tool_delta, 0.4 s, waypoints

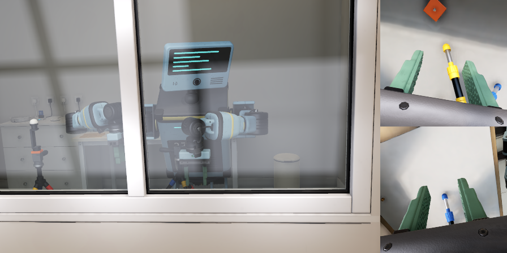R -314 425 1665, 5 100 -3, 22 2 98, 38. L 2 469 1455, 1 100 1, -99 1 13, 54. Base. Camera 643, -1 17 98, 100 4 0

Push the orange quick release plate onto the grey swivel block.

R508499501498508500500 L530484550500501536500 B500500500
